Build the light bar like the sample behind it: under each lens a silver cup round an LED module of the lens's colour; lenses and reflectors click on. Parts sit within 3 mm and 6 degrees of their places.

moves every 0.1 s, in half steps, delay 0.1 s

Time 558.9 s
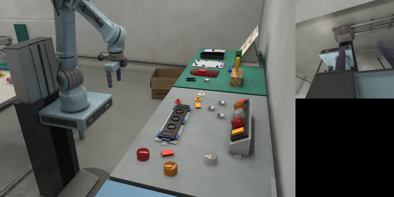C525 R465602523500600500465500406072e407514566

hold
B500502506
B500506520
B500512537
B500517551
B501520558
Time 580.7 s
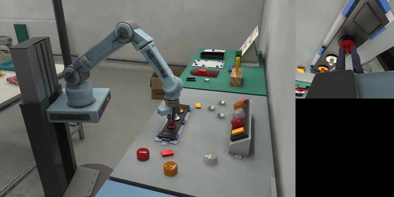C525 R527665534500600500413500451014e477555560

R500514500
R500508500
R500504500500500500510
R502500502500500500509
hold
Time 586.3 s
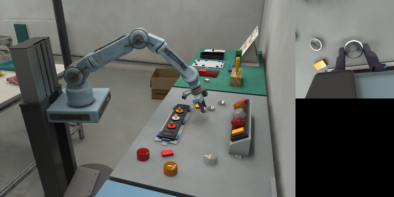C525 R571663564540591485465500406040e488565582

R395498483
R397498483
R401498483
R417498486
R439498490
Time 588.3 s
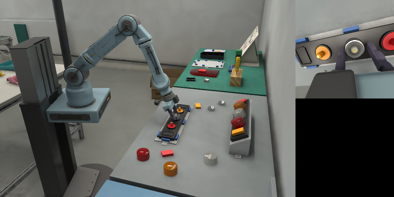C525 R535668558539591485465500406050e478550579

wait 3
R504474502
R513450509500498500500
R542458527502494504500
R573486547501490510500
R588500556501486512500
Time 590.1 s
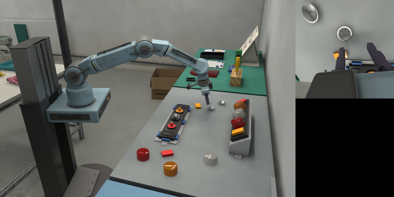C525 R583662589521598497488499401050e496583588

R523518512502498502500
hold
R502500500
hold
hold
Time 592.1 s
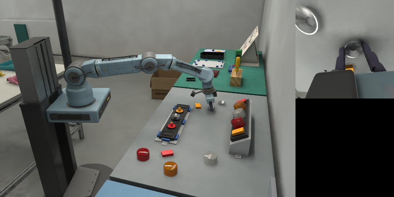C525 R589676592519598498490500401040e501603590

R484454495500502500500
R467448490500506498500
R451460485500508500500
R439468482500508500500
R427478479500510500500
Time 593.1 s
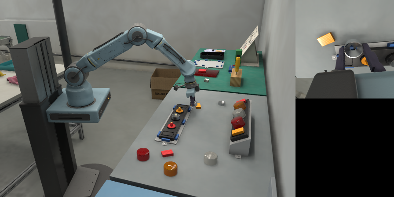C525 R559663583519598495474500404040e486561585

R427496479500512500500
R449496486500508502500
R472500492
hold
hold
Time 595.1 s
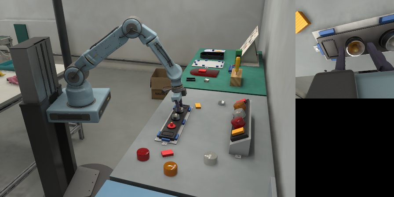C525 R543664579518598494466500406050e481554585

R562470556503482512500
R574486567503478514500
R574496567503478514510
R570510563503480514500
R564518559503482512500
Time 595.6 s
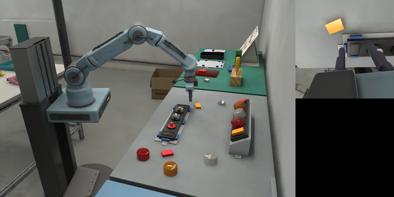C525 R561659595506600498484499401054e487563589

R549526545501486508500
R532536530502490506500
R517530513
R506514504
hold
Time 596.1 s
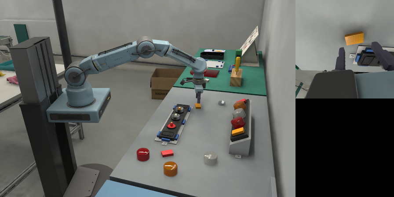C525 R570666604499600500493500400060e496583595

hold
hold
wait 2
R500498498
hold
hold
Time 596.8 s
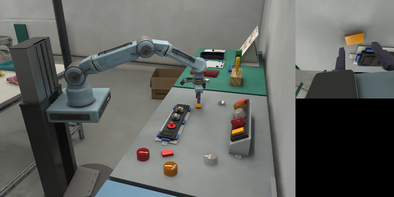C525 R570666604500600500493500400060e496582595

hold
R502520500500498500500
R502538498
R502544498
R500536498
R500522500
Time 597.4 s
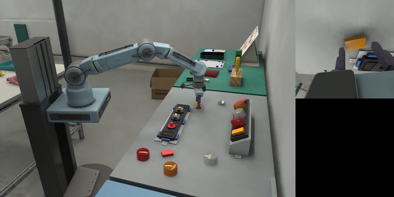C525 R571672604500600500494500400060e497587594

R500510500500500500480
hold
R500500498
hold
hold
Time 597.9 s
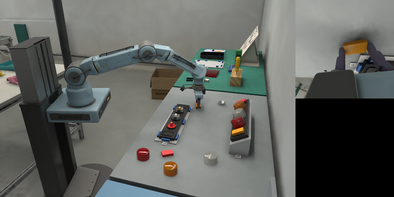C525 R570675603500600500494500400049e498589594

hold
hold
hold
R498472498500498500500
R495442492500496500500
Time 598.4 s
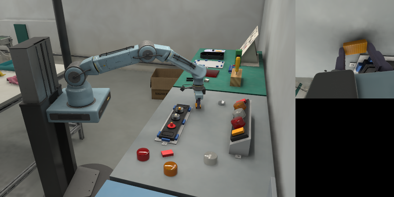C525 R570675603500600500494500400049e498589594

R482424473500488500500
R467426452500478500500
R455446431500472500500
R445472422500466500500e467436434
R442492416500462502500
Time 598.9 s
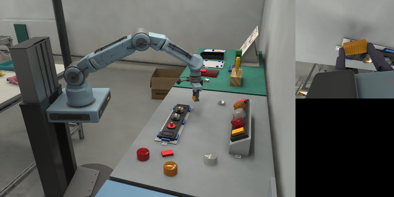C525 R562658591500600500513500401049e491571587

R442498414500462500500
R444500416500464500500
R444500416498464500500
R442500414498462500500
R442498414500462500500
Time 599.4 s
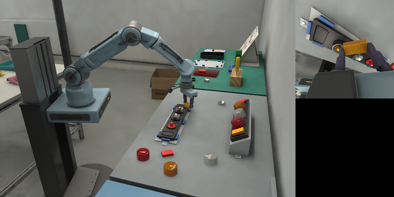C525 R546657568500600500547499412049e482559568

R442500414500464502500
R444500416500464502500
R444500416500464500500
R442498414500464500500
R442500414500464500500
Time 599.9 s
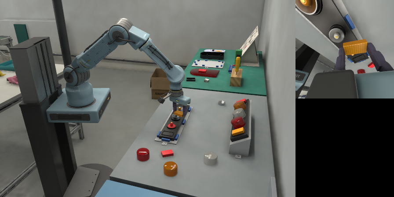C525 R530657544500600500575500433049e471553551

R444502414500462500500
R442512416500464500500
R447524422500466500500
R462538445500476500500
R480542471500488500500
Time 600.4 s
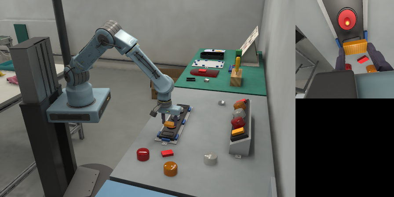C525 R515661522500600500592500462049e459553535

R493528489498494500500
hold
R500500500500500500500
hold
hold
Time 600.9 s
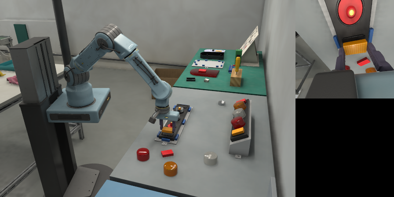C525 R513666520500600500594500465049e459556532

R500512502
R502524500500502500500
R500526500
R500522500
R500526500
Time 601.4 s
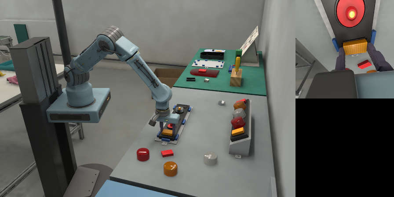C525 R514669520501600500593499465049e460558531

R500532500
R500534500
R500530500
R500518500
R500506500
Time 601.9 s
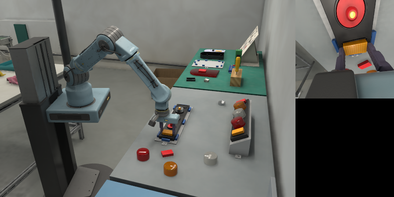C525 R514670520502600499593498464049e460558531

R500498500
R500494500
hold
R500494500
hold
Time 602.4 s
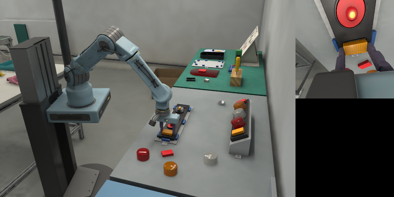C525 R514669520500600500593500464049e460558531

hold
R500502500
R500506500
hold
R498502500500500500510
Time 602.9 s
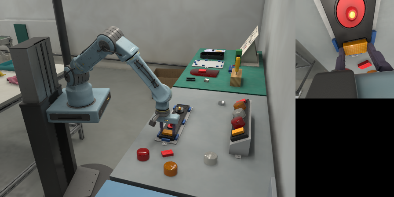C525 R514669520500600500593499464049e460558531

R498500502500500502509
R496500502
hold
hold
hold
hold
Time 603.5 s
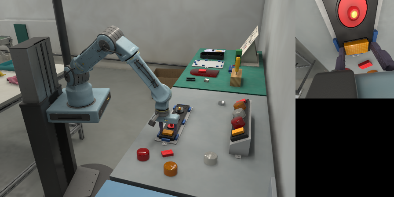C525 R513669520500600500593500464058e460558532

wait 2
R501486490500508500500
R501474480500518500500
R502478470500528498500
R505490460500534498500
R503498460500536500500
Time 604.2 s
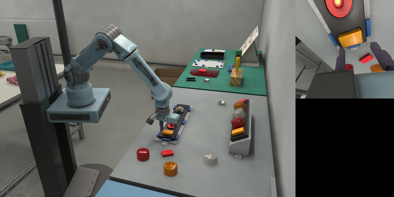C525 R513666515500600500587500450058e459556531

R503500458500536500482
R503500460500536500500
R501502460500538500500
R503502460500538500500e501516486
R503500458500536500500
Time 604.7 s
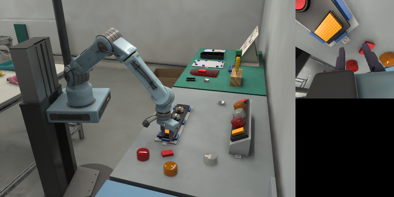C525 R514666504500600500564500423040e459559529

R503500458500536500500
R503502462500536500500
R503502462500536500500
R503500462500536500500
R502500470500528500500
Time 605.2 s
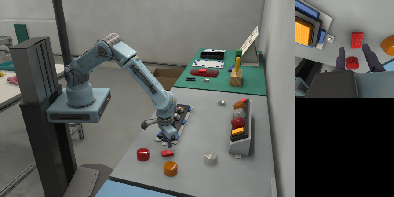C525 R515666493500600500533500406040e460564526

R502502478500520500500
R501500488
R500500496500504500500
hold
hold
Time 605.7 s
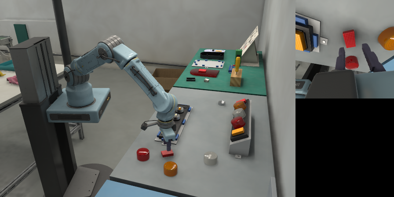C525 R515666489500600500520500402040e461566525

R502520502500498500500
R502538502
R500542502
R500534502
R500522502
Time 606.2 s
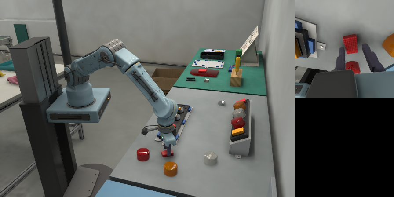C525 R515673489500600500521500402040e462570524

R500510498498500500480
hold
R500500498
hold
hold
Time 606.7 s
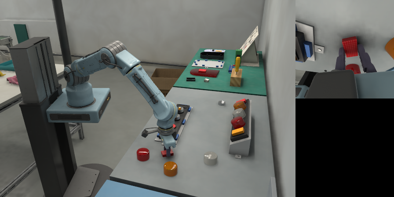C525 R515675489500600499521499402029e463572523

hold
R502470504
R503440510
R510422533500504500500
R518426559502510502500
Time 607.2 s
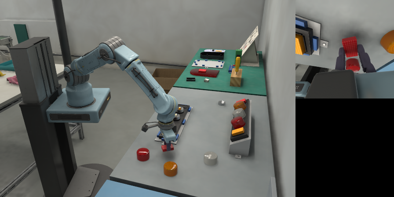C525 R516666491500600499521499402029e462567525

R526448584500514500500
R529474598500516500500
R533492605502516500500
R533498605500516500500
R531500606500516500500
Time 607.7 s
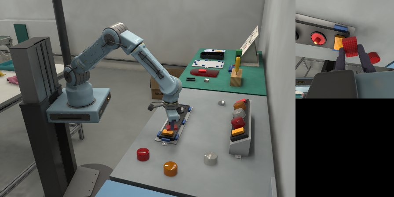C525 R524657515500600500507500400029e465555540

R533500609500516500500
R533500607502516500500
R533500605502516500500
R533500607500518500500
R531500606500516500500
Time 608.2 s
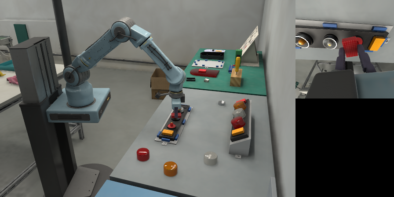C525 R532657545500600500491500400029e473552557

R531500604500516500500
R533500607500518500500e522506560
R533502607500516500500e520510560
R531502606502516500500
R531512604502516500500
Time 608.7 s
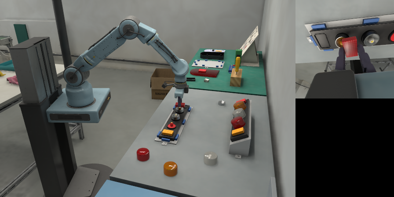C525 R541657574500600500475500403029e479553575

R530524594500514500500
R520538566500510500500
R509542537500506500500
R505528512
hold
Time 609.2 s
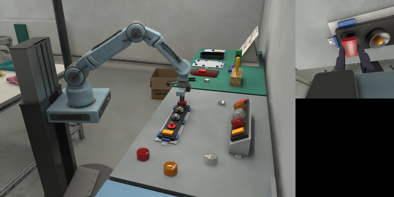C525 R547665592499600500465500406029e485560589

hold
hold
R500512500
R500522498500502500500
R500526498
R500522500
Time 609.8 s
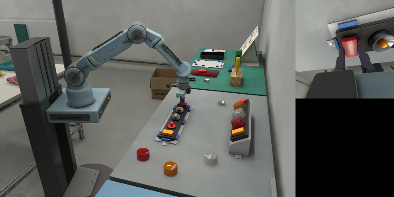C525 R547668592500600500465500406029e487562589

R500524500
R500530500
R500532500
R500530500
R500520500
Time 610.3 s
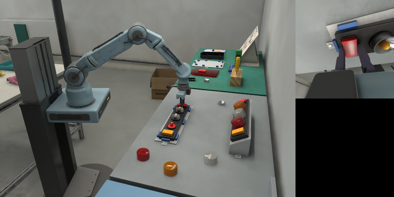C525 R547669592500600499465499407029e488563590

R500506500
R500500500
R500494500
hold
hold
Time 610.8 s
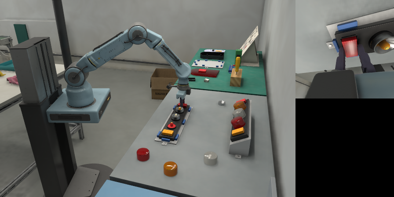C525 R547669592500600500465500406029e487563590

hold
R500500500
R500504500
hold
R500500500502500500510
R500500502502500500509
